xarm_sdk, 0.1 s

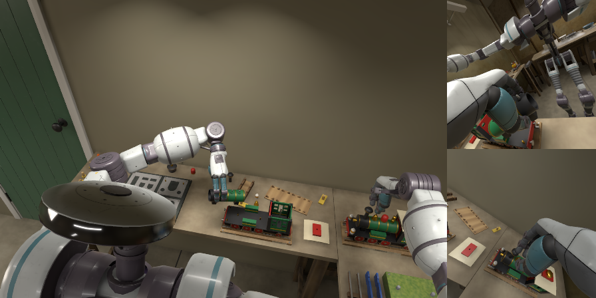R 600 -681 256, 0 0 -100, 100 1 0, 13, tips 22 41 153, 34 75 155, 9 74 154. L 606 -95 173, -35 -11 -93, 84 41 -36, 44, tips 22 -26 153, 34 -91 154, 9 -91 154. Base. Camera -212 -284 1115, 75 15 -64, 21 -98 1
right.set_servo_cartesian([600.4, -681.4, 256.4, -179.8, 0.3, 90.6])
right.set_gripper_position(91)
right.move_thumb(21.5, 41.3, 152.8)
right.move_index(33.9, 74.6, 154.7)
right.move_middle(9.3, 74.4, 154.5)
left.set_servo_cartesian([606.3, -94.6, 172.8, -158.8, -2.8, 115.2])
left.set_gripper_position(313)
left.move_thumb(21.8, -26.4, 152.9)
left.move_index(33.9, -90.6, 154.1)
left.move_middle(8.9, -90.7, 154.0)
base.move(0.0, 0.0, 0.0)

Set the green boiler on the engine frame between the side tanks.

right.set_servo_cartesian([600.1, -681.4, 256.4, -180.0, 0.1, 90.6])
right.move_thumb(20.8, 41.0, 152.9)
right.move_index(33.9, 74.2, 154.7)
left.set_servo_cartesian([606.3, -158.9, 160.4, -154.3, 2.7, 101.6])
left.set_gripper_position(206)
left.move_thumb(23.6, -52.5, 146.0)
left.move_index(32.6, -77.9, 151.4)
left.move_middle(8.2, -78.0, 150.2)
base.move(0.0, -0.1, 0.0)
